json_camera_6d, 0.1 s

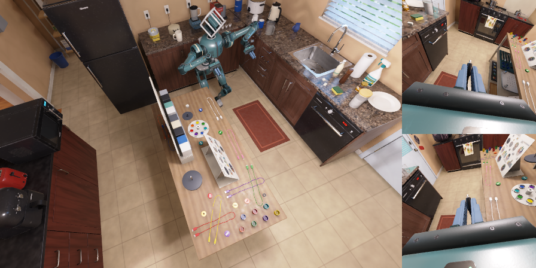R 181 -600 1736, 49 87 -8, -86 47 -22, 11. L 559 -809 1829, 49 86 -9, -85 47 -23, 11. Base. Camera 1508, -8 -53 -84
{"right": {"position": [0.181, -0.600, 1.736], "rotation": [0.155, -0.176, -0.972, -0.856, 0.468, -0.221], "gripper": 0.011}, "left": {"position": [0.559, -0.809, 1.829], "rotation": [0.158, -0.186, -0.970, -0.854, 0.466, -0.229], "gripper": 0.011}, "base": [0.000, 0.000, 0.000]}

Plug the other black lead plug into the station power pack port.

{"right": {"position": [0.182, -0.600, 1.736], "rotation": [0.155, -0.175, -0.972, -0.856, 0.467, -0.221], "gripper": 0.000}, "left": {"position": [0.560, -0.809, 1.829], "rotation": [0.158, -0.186, -0.970, -0.855, 0.466, -0.229], "gripper": 0.000}, "base": [0.020, 0.017, -0.060]}
